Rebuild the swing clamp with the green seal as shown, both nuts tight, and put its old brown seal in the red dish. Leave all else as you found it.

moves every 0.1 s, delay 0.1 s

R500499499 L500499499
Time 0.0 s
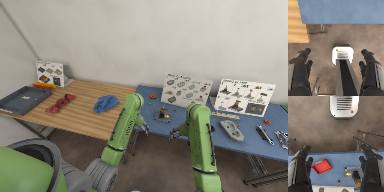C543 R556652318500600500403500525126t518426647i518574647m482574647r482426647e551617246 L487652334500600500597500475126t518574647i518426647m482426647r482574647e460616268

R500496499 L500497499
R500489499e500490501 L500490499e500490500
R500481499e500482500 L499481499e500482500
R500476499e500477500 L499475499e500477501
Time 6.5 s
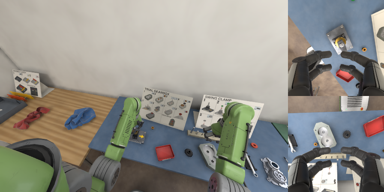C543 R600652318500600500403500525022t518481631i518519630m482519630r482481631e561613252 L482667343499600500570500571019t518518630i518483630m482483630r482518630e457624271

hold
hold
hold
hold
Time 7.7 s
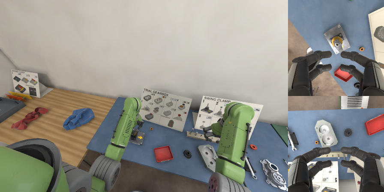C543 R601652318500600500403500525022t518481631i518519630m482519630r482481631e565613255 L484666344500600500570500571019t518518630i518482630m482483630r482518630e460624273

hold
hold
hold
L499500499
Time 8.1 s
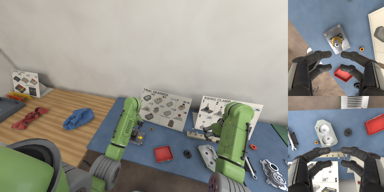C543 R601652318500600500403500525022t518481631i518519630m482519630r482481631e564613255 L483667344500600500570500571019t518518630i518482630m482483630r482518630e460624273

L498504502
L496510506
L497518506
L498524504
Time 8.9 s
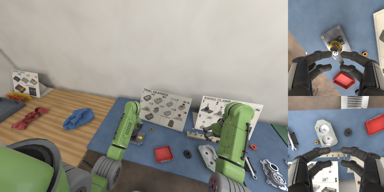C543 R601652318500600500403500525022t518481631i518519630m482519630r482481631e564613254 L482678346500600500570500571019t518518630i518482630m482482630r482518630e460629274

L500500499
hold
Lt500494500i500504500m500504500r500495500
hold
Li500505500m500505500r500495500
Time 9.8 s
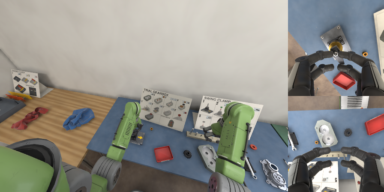C543 R601652319500600500403500525022t518481631i518519630m482519630r482481631e565613255 L483678346500600500570500571009t518511631i518486631m482489630r482510631e460630274

Lm500505500r500495500
L499500499t500500499i500501500m500500499r500499500
Lt500496498i500504498m500503498r500497497
Lt500494497i500508496m500506496r500494495
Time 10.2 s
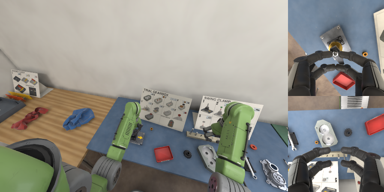C543 R601652318500600500403500525022t518481631i518519630m482519630r482481631e565613255 L483678346500600500570500571011t518512630i518485630m482492630r482506631e460630274

hold
Lt500497499i500504499m500504498r500496498
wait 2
L501500501500486500500
L502500503500470500500
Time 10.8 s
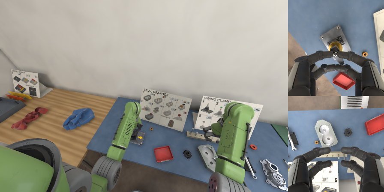C543 R601652319500600500403500525022t518481631i518519630m482519630r482481631e565613255 L483678347500600500569500572008t518510630i518486630m482494629r482506630e460630274

L502500505500456500500
L502500506500447499500
L501500507500442499500
L499500508500441500500
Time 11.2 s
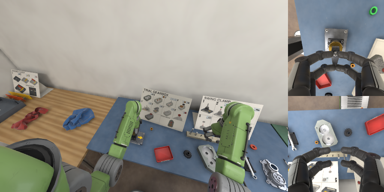C543 R601652318500600500403500525022t518481631i518519630m482519630r482481631e565613255 L484678349500600500511500599008t518510630i518486630m482494629r482506630e461632277

L498500507500441500500i500505498m500504498
L496500506500441500500
L495500505500442500500t500495498i500507497m500506497r500493497
L494501505500441500500t500494497m500507496r500493496
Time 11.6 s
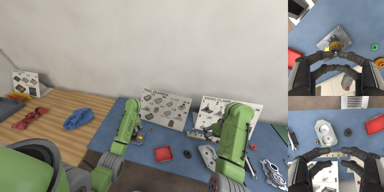C543 R601652318500600500403500525022t518481631i518519630m482519630r482481631e565613255 L483678353500600500434500575008t518511630i518487630m482494629r482506630e462635281

L493500503500441500500i500508496r500492496
L492500501501441500500
L492501500501441500500
L492501498500441500500
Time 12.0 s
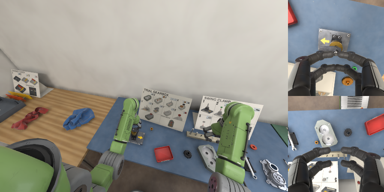C543 R601652319500600500403500525022t518481631i518519630m482519630r482481631e565613255 L479678354500600500400500501008t518511630i518487630m482493629r482505630e462637283

L493501496500441500500
L494501495500442500500e497503496
L495501493500441500500
L496501492500441500500
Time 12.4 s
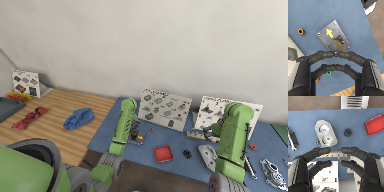C543 R601652319500600500403500525022t518481631i518519630m482519630r482481631e565614255 L476678353500600500431500427008t518512630i518488630m482493630r482505630e461641282

L498501491500441500500
L500501491500441500500i500506497
L502501491500441500500
L503500492500444501500t500494498i500505498m500506497r500494497
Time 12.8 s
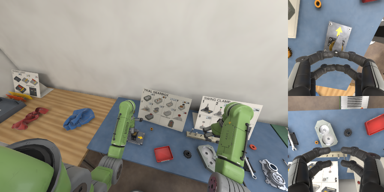C543 R601652319500600500403500525022t518481631i518519630m482519630r482481631e565614255 L475678350501600500508500400008t518512630i518488630m482493630r482505630e460643280

L503501494500458501500t500498499i500502499m500502499r500498499
L503501497500473500500t500501500i500499500m500499500r500501500
L501501499500487500500t500502500i500499500
Lt500503500i500498500m500498500r500502500
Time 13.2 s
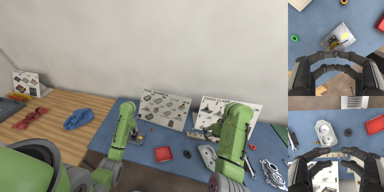C543 R601652319500600500403500525022t518481631i518519630m482519630r482481631e565614255 L476678347501600500558500419009t518512630i518487630m482492630r482506630e459644278

Lt500503500i500497500m500498500r500502500
Lt500506500i500494500m500493500r500507500
L499499498t500506500m500491500r500510500
Lt500503500i500498500
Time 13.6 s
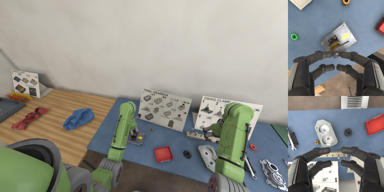C543 R601652318500600500403500525022t518481631i518519630m482519630r482481631e565614254 L476679347500600500559500419018t518517630i518483630m482488630r482511630e459644277

Lt500500501i500500501
L499499500500507500500m500498501
L498499502500521500500r500501500
L497499505500536500500t500499500
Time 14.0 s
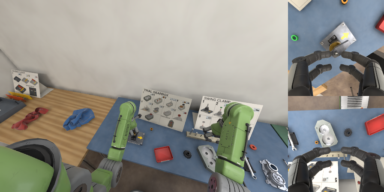C543 R601652318500600500403500525022t518481631i518519630m482519630r482481631e564614255 L475679347500600500553500415021t518519631i518482631m482482630r482517630e459644277

L497499507500548500500
L499499507500555500500
L500499507500558500500
L502499507500558500500
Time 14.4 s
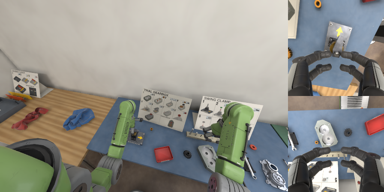C543 R601652318500600500403500525022t518481631i518519630m482519630r482481631e565614254 L475679350500600500487500401020t518518631i518482631m482482631r482518630e459642279

L504499507500558500500
L506500506501558500500
L506499505501558499500
L507499503500558500500
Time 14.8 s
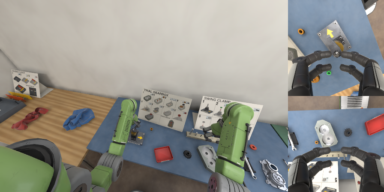C543 R601652318500600500403500525022t518481631i518519630m482519630r482481631e564614254 L477679353500600500418500442020t518518631i518482631m482482631r482518630e460639281

L508499501500558500500
L508500499500558500500
L508500497500558500500
L508499496500558500500
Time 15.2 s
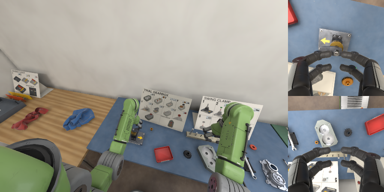C543 R601652318500600500403500525022t518481631i518519630m482519630r482481631e564614254 L480679354500600500402500521020t518518631i518482631m482482631r482518630e461636282

L507499494500558500500
L506499493500558499500
L504500491500558500500
L502499491500558500500
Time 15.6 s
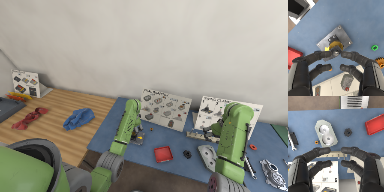C543 R601652318500600500403500525022t518481631i518519630m482519630r482481631e564614254 L483679352500600500449500586020t518518631i518482631m482482631r482518630e462633280

L501499490500558500500
L499499491500557499500
L498500491500558500500
L496500491500558500500
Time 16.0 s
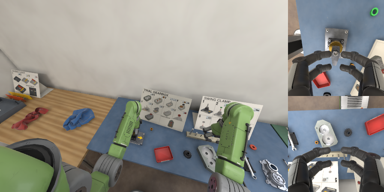C543 R601652318500600500403500525022t518481631i518519630m482519630r482481631e564614255 L483679348500600500528500596020t518518631i518482631m482482631r482518630e461631276

L494500492500558500500
L492500493500558500500
L492499495500558500500
L492499496500549500500t500495500i500505500m500505500r500495500
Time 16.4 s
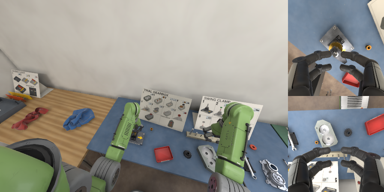C543 R601652318500600500403500525022t518481631i518519630m482519630r482481631e565614255 L481679346500600500590500544020t518518631i518482631m482482631r482518630e460628273

L494499498500534500500
L497500499500519500500i500505500m500505500
Lt500497500i500505500m500505500r500495500
Lt500497500i500501500m500505500
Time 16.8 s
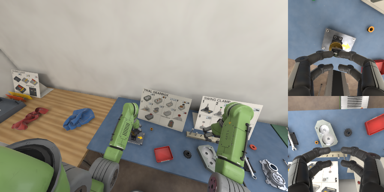C543 R601652319500600500403500525022t518481631i518519630m482519630r482481631e565614255 L479679345500600500600500502011t518513631i518487631m482487631r482513630e459626272

Lt500497500m500505500r500495501
Lt500502499i500500499m500505499r500495500
Lm500505499r500495500
Lt500498499i500503499m500502499r500498499
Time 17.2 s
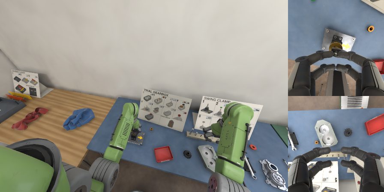C543 R601652319500600500403500525022t518481631i518519630m482519630r482481631e565614255 L479679345500600500600500502010t518513631i518486631m482493631r482507631e459625272

Lt500495498i500507497m500504497r500496497e499485498
Le499485498
Le500490499
L500499499500498500500e500501501
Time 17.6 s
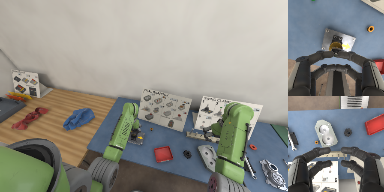C543 R601652319500600500403500525022t518481631i518519630m482519630r482481631e565614255 L479679345500600500600500502008t518511630i518487630m482494630r482506630e459623271

Re500500501 L502500499500487500500e501507502
L504500500500473500500t500496499i500507497m500504498
L506500501500457500500r500496498
L507500503500447500500t500496498i500508496m500505497r500495497
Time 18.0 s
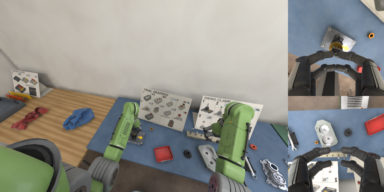C543 R601651319500600500403500525022t518481631i518519630m482519630r482481631e565613255 L480677346500600500596500527008t518511630i518487631m482494629r482506630e459623272

L507500504500443500500
L506500505500442499500t500495497i500510495m500507496r500494496
L505500506500441499500
L504500507500442500500
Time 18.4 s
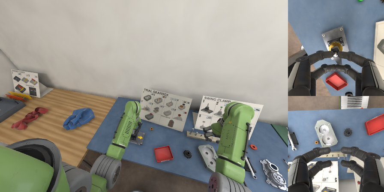C543 R601651319500600500403500525022t518481631i518519630m482519630r482481631e565613255 L483677348500600500547500588008t518510630i518487631m482494629r482506629e460627274

L502500508500442500500
L501500508500442500500
L499500508500442500500
L497500507500441500500
